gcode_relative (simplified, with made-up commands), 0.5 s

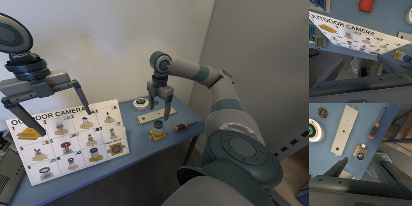R 396 -366 190, 0 0 -100, -100 6 0, 100. L 522 -20 289, 0 0 -100, 0 -100 0, 128. Base. Camera 118 -63 561, 57 -56 -60, -70 -72 0

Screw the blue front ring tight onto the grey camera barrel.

M2
